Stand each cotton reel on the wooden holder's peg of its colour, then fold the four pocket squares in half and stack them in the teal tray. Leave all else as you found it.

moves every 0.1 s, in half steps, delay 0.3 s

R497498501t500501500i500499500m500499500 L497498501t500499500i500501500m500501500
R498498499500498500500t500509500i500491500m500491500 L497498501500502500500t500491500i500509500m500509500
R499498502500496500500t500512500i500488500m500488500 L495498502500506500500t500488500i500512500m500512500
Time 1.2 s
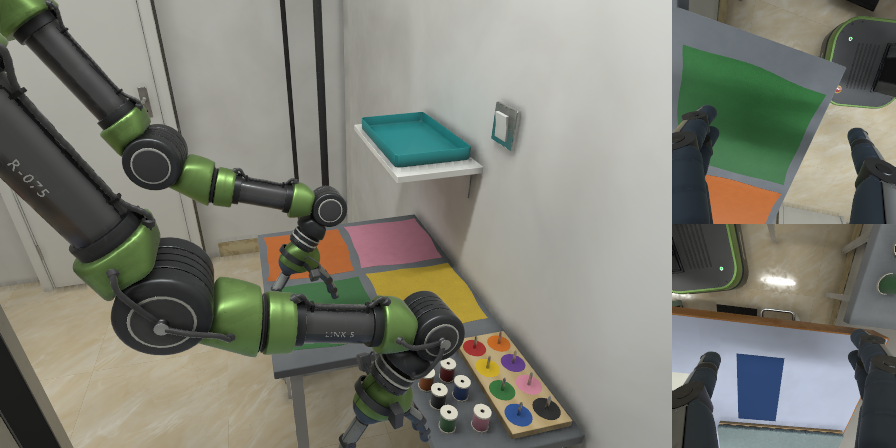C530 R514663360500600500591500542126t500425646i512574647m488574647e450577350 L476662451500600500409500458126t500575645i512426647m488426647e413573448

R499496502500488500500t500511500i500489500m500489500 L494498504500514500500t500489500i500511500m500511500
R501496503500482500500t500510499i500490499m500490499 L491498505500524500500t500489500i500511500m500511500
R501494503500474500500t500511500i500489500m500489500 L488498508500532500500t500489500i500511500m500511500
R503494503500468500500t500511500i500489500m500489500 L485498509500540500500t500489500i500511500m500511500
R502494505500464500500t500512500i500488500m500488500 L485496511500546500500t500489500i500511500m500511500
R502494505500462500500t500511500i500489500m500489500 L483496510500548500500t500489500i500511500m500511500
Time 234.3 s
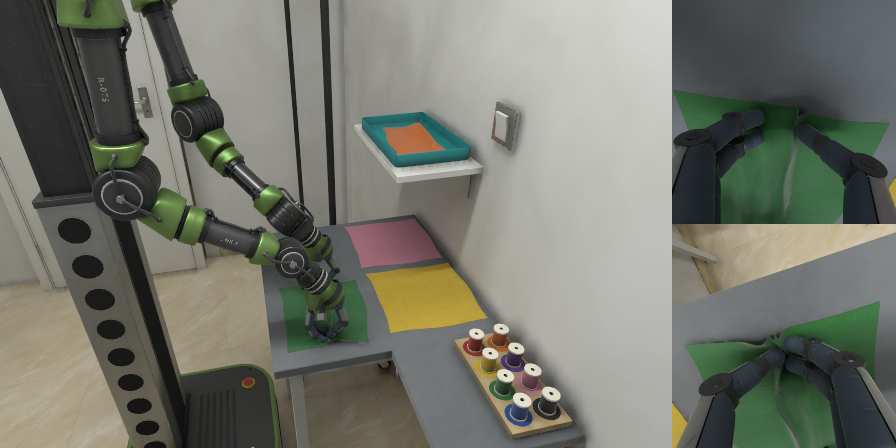C530 R489689451500600500400500498000t500492643i512508645m488508645e402583439 L482689500500600500598500521031t500521643i512473645m488474646e408581535

Lt500504501i500500501m500499501
L497502501i500501501
L496502500t500504501
Lt500503501i500502501
Lt500503501
Lt500503501
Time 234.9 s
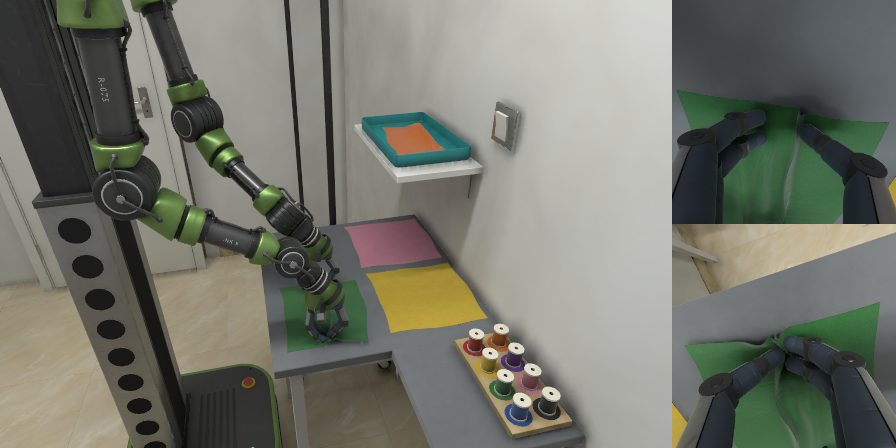C530 R489689451500600500400500498000t500492643i512508645m488508645e402583439 L481689499500600500598500521032t500524645i512474646m488476646e407581535

hold
Lt500503501
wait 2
Lt500500501i500501500m500501500
L497502501t500496499i500504499m500504499
Lt500491497i500507498m500507498
L496504500t500491497i500508498m500507498
L496502500t500491498i500507499m500506499
Lt500494499i500506499m500505499
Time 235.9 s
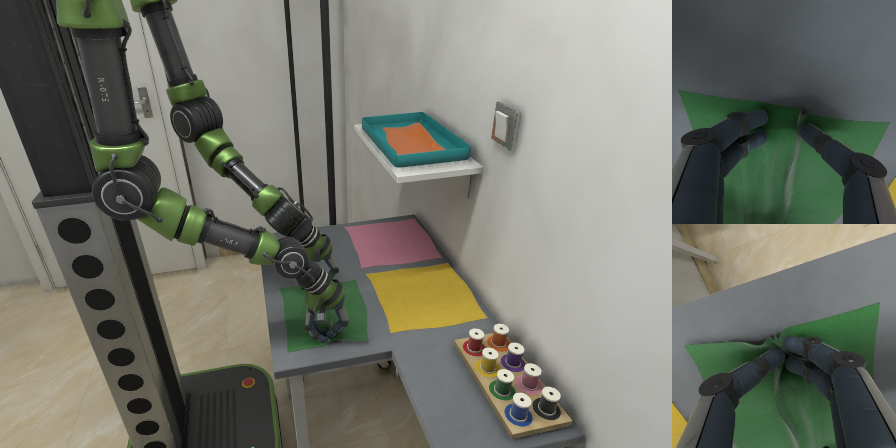C530 R489689451500600500400500498000t500492643i512508645m488508645e402583439 L481688499500600500598500521032t500525646i512475646m488476646e407581535

L496500500t500495499i500506499m500505499
Lt500496499i500506499
Li500505500m500504500
L496500500t500497500i500504500m500504500
Li500504500
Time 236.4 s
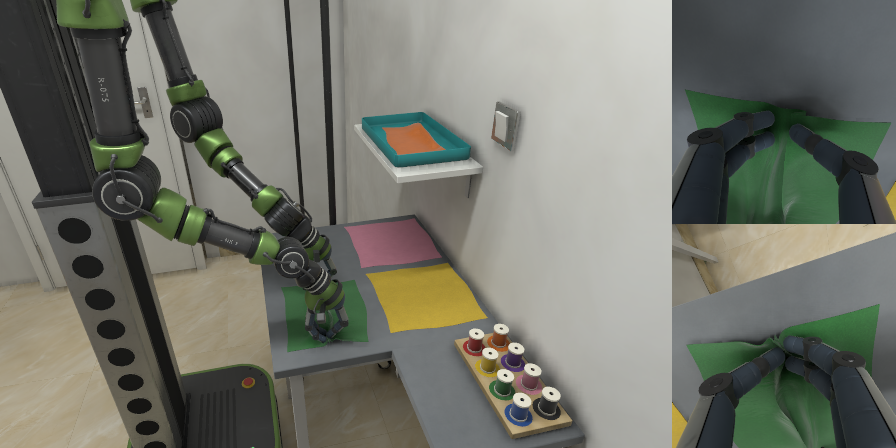C530 R489689451500600500400500498000t500492643i512508645m488508645e402583439 L480689499500600500598500521013t500513642i512483645m488484644e407581535

L496500500t500497500i500504499m500504500
L496500500t500497499i500505499
L496500500t500497499m500504499
L496500500t500497499i500504499
Lt500498500i500502500
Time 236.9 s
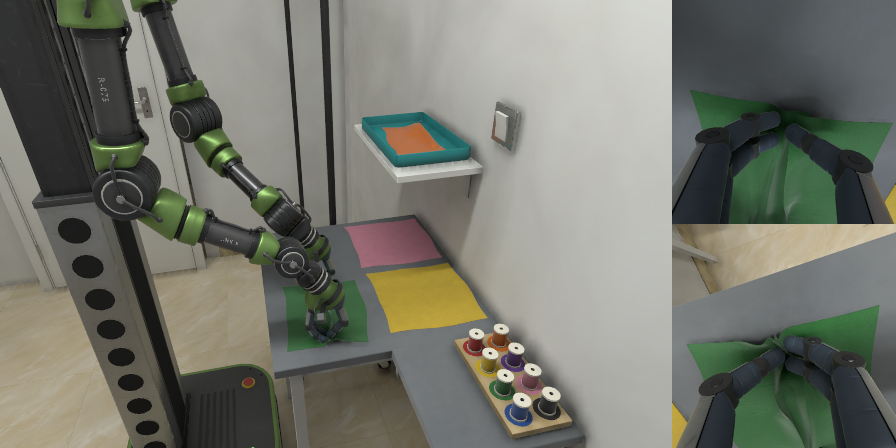C530 R489689451500600500400500498000t500492643i512508645m488508645e402583439 L480689499500600500598500521004t500509642i512488645m488489644e406581535

Lt500498500i500502500m500503500
L496500500
Lt500498500i500502500m500503500
L496500500t500498500m500503500
Lt500498500i500502500
Lt500498499m500503499
